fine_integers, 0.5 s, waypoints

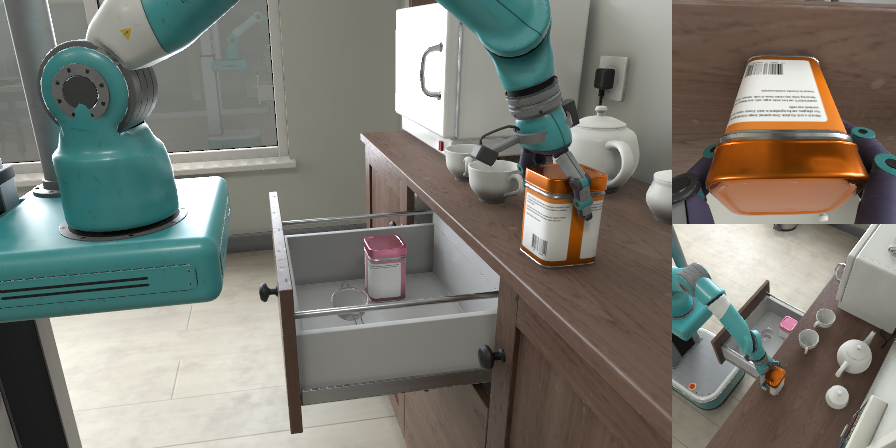R 603 -55 304, 38 3 -93, -8 100 0, 72, tips 0 -43 123, 10 44 123, -10 42 124. Camera 233 -644 514, 13 93 -34, 99 -15 -3
60309,-5506,30386,-1089,27539,222,7230,0,-4349,12266,967,4396,12325,-967,4247,12391

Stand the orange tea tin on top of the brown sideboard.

60307,-5517,30372,-1100,27535,196,8988,0,-5302,12220,967,5244,12327,-967,5007,12304
